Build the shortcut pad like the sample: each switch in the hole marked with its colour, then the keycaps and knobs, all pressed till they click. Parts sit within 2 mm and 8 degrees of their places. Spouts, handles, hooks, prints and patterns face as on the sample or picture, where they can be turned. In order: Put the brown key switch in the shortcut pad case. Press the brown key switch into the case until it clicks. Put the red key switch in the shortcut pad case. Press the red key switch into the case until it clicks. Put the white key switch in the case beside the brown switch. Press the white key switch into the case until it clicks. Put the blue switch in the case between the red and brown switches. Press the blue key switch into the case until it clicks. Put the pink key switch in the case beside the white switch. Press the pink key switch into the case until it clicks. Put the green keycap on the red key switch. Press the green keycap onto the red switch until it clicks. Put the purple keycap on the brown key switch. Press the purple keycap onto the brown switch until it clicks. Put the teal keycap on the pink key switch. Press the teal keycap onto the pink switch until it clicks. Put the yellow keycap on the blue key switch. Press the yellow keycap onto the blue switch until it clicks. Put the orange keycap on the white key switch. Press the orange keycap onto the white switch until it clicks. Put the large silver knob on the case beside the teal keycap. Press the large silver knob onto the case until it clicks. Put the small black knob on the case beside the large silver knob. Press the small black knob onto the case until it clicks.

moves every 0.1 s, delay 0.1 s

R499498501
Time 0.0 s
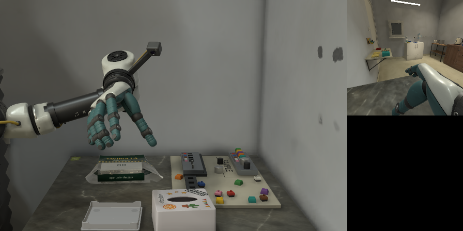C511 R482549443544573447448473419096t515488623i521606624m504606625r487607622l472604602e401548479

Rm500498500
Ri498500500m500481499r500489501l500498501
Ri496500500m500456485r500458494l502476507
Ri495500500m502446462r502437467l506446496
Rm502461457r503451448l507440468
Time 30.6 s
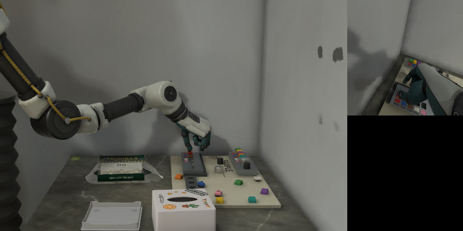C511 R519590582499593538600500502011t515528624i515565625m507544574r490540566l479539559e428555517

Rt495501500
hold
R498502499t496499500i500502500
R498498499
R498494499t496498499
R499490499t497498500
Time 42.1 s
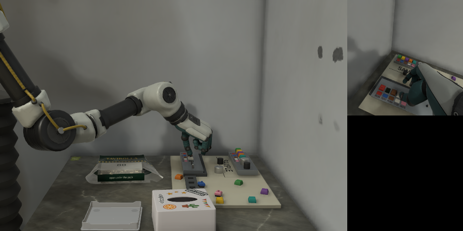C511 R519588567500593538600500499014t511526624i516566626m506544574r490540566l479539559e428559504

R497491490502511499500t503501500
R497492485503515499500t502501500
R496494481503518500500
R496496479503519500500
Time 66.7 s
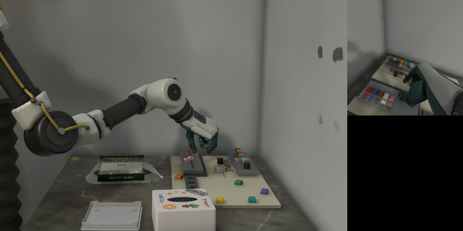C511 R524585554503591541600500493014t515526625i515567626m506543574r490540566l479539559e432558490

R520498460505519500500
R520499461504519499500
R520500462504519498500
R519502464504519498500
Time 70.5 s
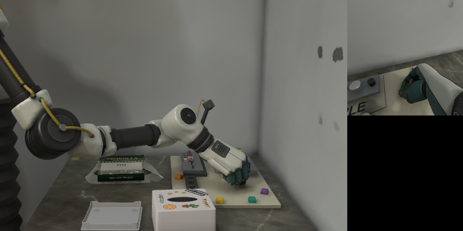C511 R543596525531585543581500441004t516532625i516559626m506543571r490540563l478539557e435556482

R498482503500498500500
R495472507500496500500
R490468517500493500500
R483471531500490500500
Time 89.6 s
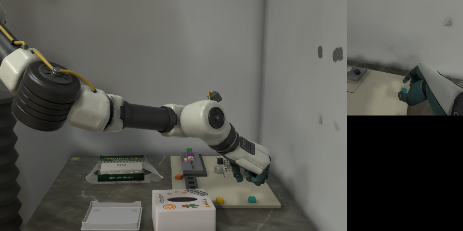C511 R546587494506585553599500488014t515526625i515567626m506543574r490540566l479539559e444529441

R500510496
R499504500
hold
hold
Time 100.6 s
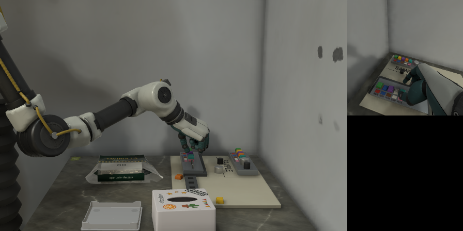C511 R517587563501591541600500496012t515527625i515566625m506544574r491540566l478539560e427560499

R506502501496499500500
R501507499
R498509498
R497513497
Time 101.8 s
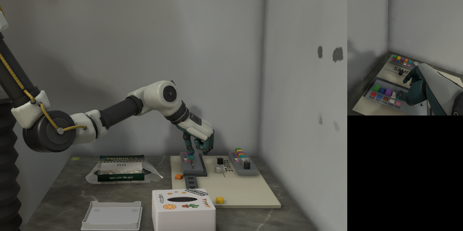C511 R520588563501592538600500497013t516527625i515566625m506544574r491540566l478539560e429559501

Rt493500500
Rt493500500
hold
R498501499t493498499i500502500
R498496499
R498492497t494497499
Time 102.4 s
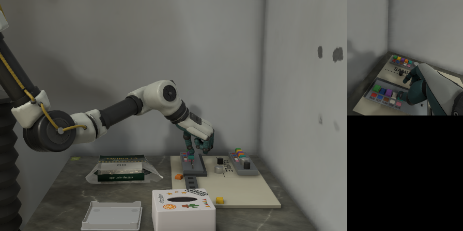C511 R519587563501593538600500496013t513527624i515567625m506544574r491540566l478539560e428559501

R499488496t499498500
R500488488t505500500
R501488476499500500500t506501500
R503491462499501500500
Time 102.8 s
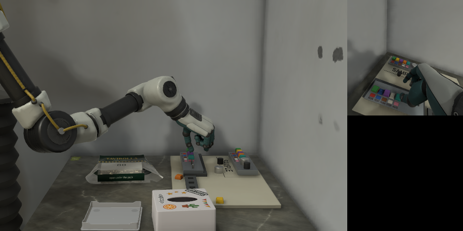C511 R520584560501593537600500496016t512525624i515568625m506544574r491540566l478539560e430559496

R505493452499501500500
R506496447499501500500
R506497444498501500500
R506497444498501500500
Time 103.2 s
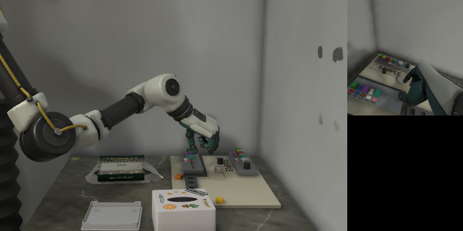C511 R522582540502593536600500495015t515526624i515568625m506544574r491540566l478539560e434555472

R505498444
R505499445499501500500
R506501445498502500500
R506502446
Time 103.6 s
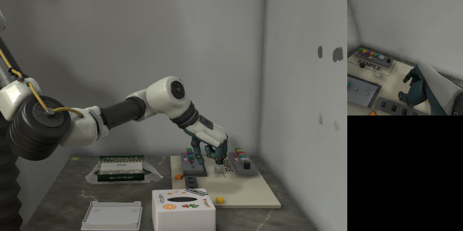C511 R525582516503594533600500493015t515526624i515568625m506544574r491540566l478539560e438538444

R506504449499501500500
R504507457498501500500
R503512469
R502513480
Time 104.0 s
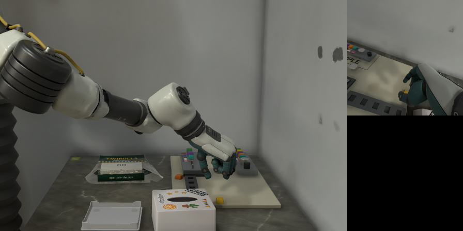C511 R527586497503595531600500492015t515526624i515568625m506544574r491540566l478539560e443515431

R501511490
R499507496
hold
R499499501
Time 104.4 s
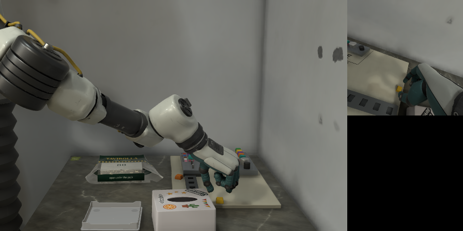C511 R527590493503595531600500492015t515526624i515568625m506544574r491540566l478539560e441519431

hold
hold
R500502502
R500506504
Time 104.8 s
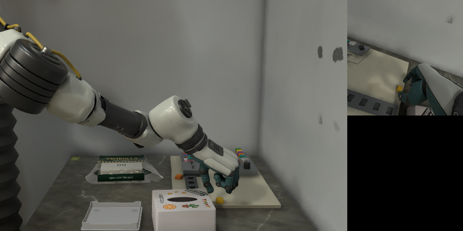C511 R528590493503595531600500492015t515526624i515568625m506544574r491540566l478539560e440521432

R500508505500501501500
R500509504
R500508503
R499505502
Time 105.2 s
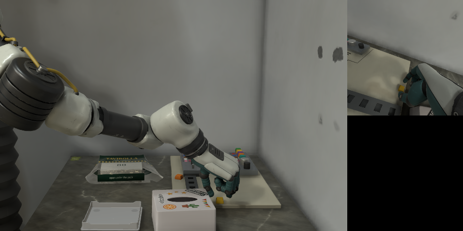C511 R528595494502595531600501491015t515526624i515568625m506544574r491540566l478539560e437530435

R499502501
hold
hold
Rt501504500i500496500
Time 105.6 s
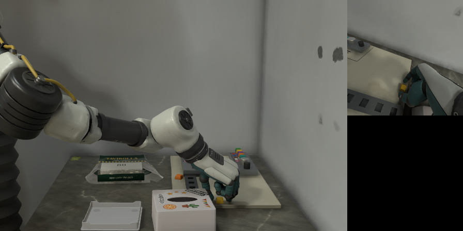C511 R528596495502595531600501491015t515526624i515568625m506544574r491540566l478539560e437531436

hold
R500499500i500496500
Rt500503500i500496500
Ri500496500
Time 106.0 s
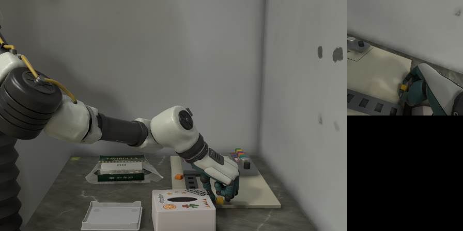C511 R528596494502595531600501491009t515530624i516564625m506544574r491540566l478539560e437531436

Rt499503500i500495500
Rt499503500i500495500
Rt500503500i501495500
Rt501502500i501496499
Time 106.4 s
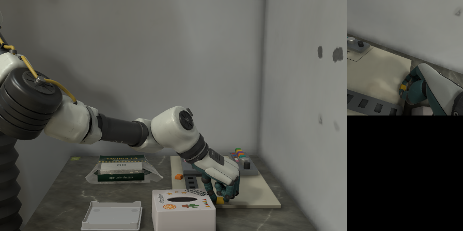C511 R528596494503595531600500491005t515532624i515560626m506544574r491540566l478539560e437531436

Rm500500498r499500499l500500498
Rm500500497r499501498
Ri500498499
Rr500500498l501500499
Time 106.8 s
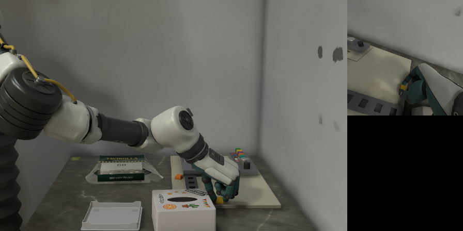C511 R528596494502595531600501491005t515532625i516559626m506544572r490541564l478539558e437531436

hold
hold
hold
R499498501
R499494501
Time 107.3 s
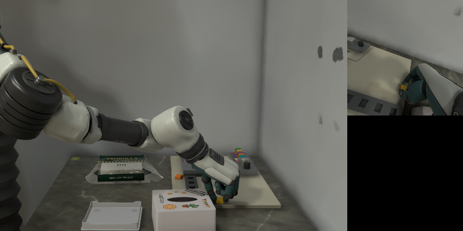C511 R528596494502595531600501491005t515532625i516559626m507544571r490540563l479539557e437531436

R499488502
R498478505
R497470512499499500500
R494468526
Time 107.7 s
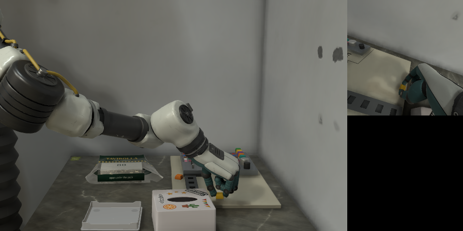C511 R528590496502595531600500491005t515532625i516559625m507544571r490540563l479539557e440523433

R492472539500499500500
R491480548
R491487553500498500500
R490492555
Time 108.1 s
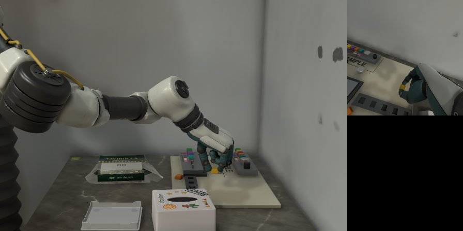C511 R525581512502595531600500492005t515532625i516559625m507544571r490540563l479539557e439538446

R489494556
R489496556500499500500
R489497556500498500500
R490498555
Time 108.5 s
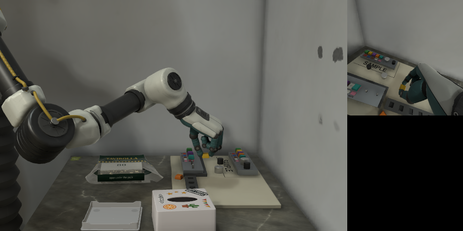C511 R521579535501595531600501494005t515532625i516559625m507544571r490540563l479539557e434556475

R490499554500499499500
R489500554500499499500
R489502553
R490504550500499500500
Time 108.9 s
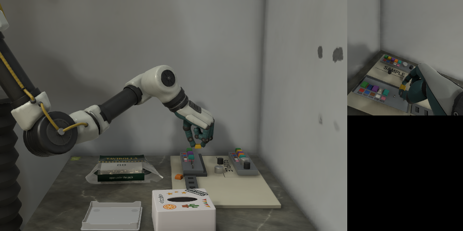C511 R517579557501595531600500496005t515532625i516559625m507544571r490540563l479539557e429559502

R490507545
R492511536501499500500
R494514526
R497513513
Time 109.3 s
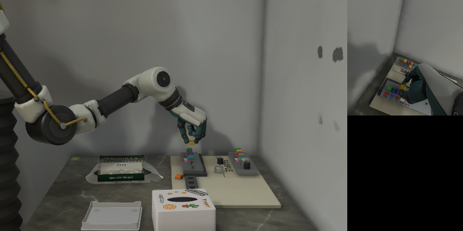C511 R514583575500595531600501497005t515532625i516559625m507544571r490540563l479539557e425557516

R498509505
R499504500
hold
hold
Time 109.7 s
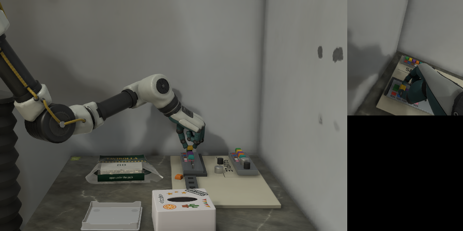C511 R514587577500595531600501497005t515532625i516559625m507544571r490540563l479539557e425557516

hold
R498501500500498499500
R498503500
R498505500
R499504500500499500500
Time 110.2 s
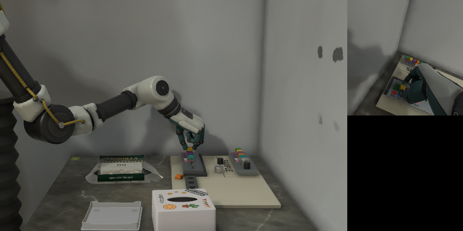C511 R514589577500595531600500499005t515532625i516559625m507544571r490540563l479539557e424558516

R498503500
R499500500t500502499i500499499m500500499
Rt500501500i500499500
Rt500499500i500501500m500500501
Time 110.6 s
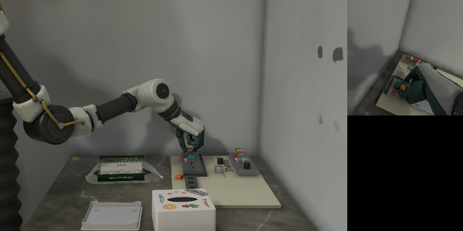C511 R514590577500595531600500500005t515532624i516560625m507544571r490540563l479539557e424558516

Rt500496500i500503500m500500501
Rt500495500i500505500
hold
Rt500499500i499503500m500500501r500500501l500500501
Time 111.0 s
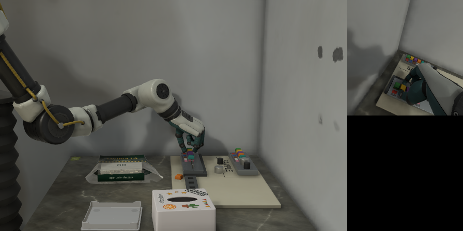C511 R514590577500595531600500500011t515528625i516563625m507544572r490540563l479539557e424558516

Rr500500502l500500502
Rm500500502r500500502
Rr500500502
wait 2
R499492500
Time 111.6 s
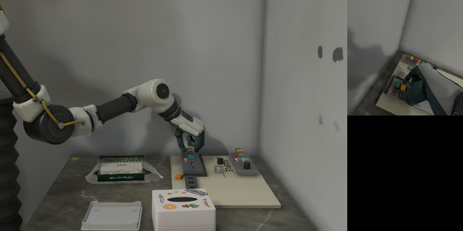C511 R514590577500595531600500500012t515527624i515565625m507544574r490540566l479539559e424558516

R500487500
R504487501
R507492501
R510496501
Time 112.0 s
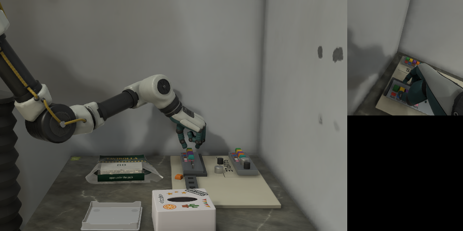C511 R516587577500595531600500500012t515527624i515565625m507544574r490540566l479539559e426556516

R510499500
R505503500
R501506500
R498509499
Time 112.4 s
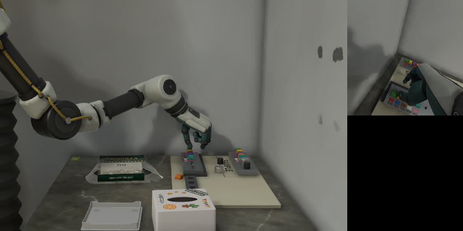C511 R519587578500595531600500500013t515527624i515565625m507544574r490540566l479539559e428555517

R497513498
R496517498t499501500
R497519499
R498515500t497500500
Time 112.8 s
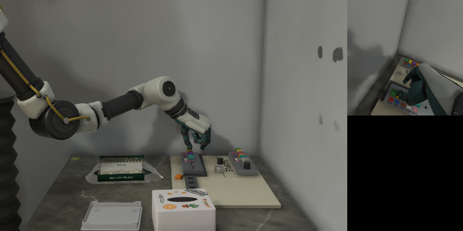C511 R518588577501595532600499500011t518528624i515565625m507544574r490540566l479539559e428555516

R498511501t496500501
R499506502t495499501
R499503502t495499501
R499503502t495499500
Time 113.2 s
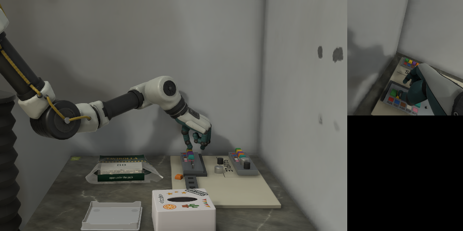C511 R519588577500595532600500500012t516528625i515565625m507544574r490540566l479539559e429555516

R498503501t496500500
hold
hold
R498498499t497498500i500503500
R498494499t498497500
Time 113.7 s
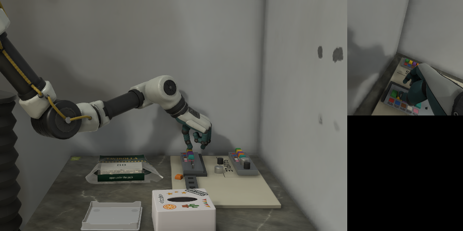C511 R519588578500595532600500500012t514527625i515566625m507544574r490540566l479539559e429555517

R498492499499499499500
R498492498500496499500t502499500
R496493495500492500500
R497494491500489500500
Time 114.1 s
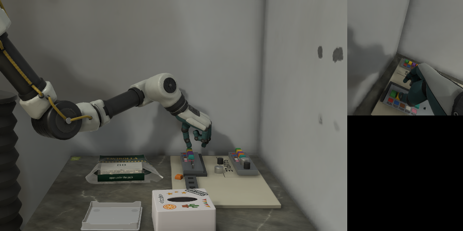C511 R518586577499595531600500504016t513525625i515568625m507544574r490540566l479539559e429556515

R497495486500485500500t501500500
R495497483500482500500
R494496481500480500500
R494497480500480500500
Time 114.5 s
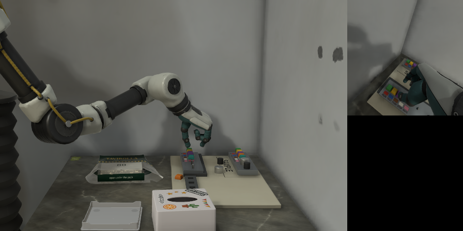C511 R517585571492595530597500526016t515525625i515568625m507544574r490540566l479539559e432557504

R494497480500481500500
R494498479500481500500
R494498479500481500500
R494498479500481500500
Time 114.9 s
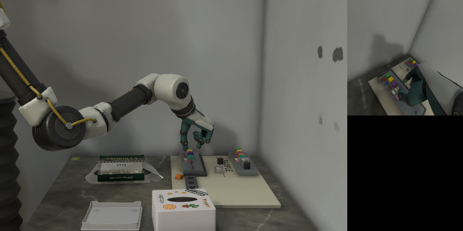C511 R514584562485595526586500551016t515525625i515568625m507544574r490540566l479539559e437555491

R493498479500480501500
R494498479501480501500
R494499478501481500500
R493499478500481500500
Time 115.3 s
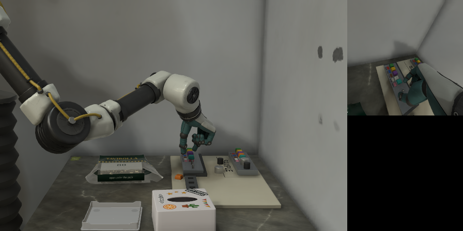C511 R512584553477595521568500573016t515525625i515568625m507544574r490540566l479539559e442551478

R493499480500481500500
R493500480500480501500
R494501480500481501500
R494500481500481500500
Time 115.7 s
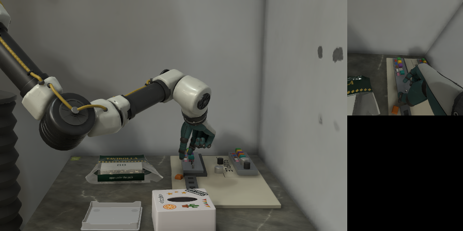C511 R509585545472595514545500589016t515525625i515568625m507544574r490540566l479539559e447545471

R494502483500481500500
R495503485500482500500
R496505488500485500500
R496506491500488500500
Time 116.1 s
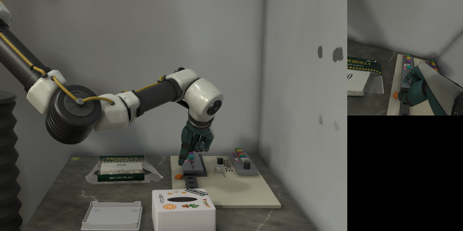C511 R508587537470595506521500598016t515525625i515568625m507544574r490540566l479539559e450542471

R497507495500492500500
R498507498500496500500
hold
hold
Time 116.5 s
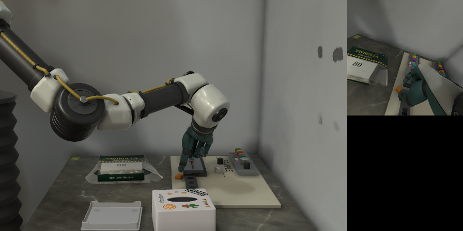C511 R507590535469595504511500599016t515525625i515568625m507544574r490540566l479539559e450543474

hold
R496502501
R494506501
R494509502
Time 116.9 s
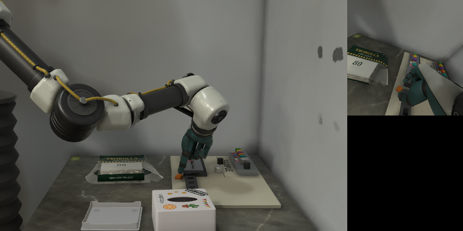C511 R506592536469595503511500599016t515525625i515568625m507544574r490540566l479539559e450543474

R495509501
R496508501
R497505500
hold
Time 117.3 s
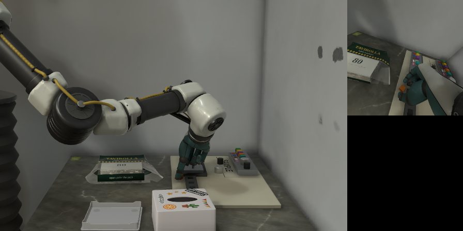C511 R505596536469595503511500599016t515525625i515568625m507544574r490540566l479539559e448545474

R499499500
Rt500506500i500495500
hold
R499499500t500506500i500495500
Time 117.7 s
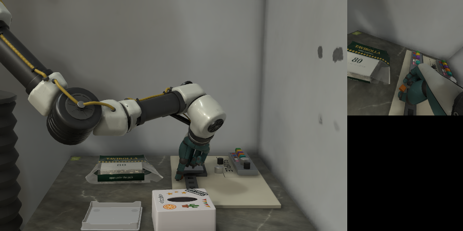C511 R505596536469595503511500599010t515529625i515565626m507544574r490540566l479539559e448545475

Rt500506500i500495500
Rt500505500i500495500
Rt500506499i501494500
Rt500503499i500498499
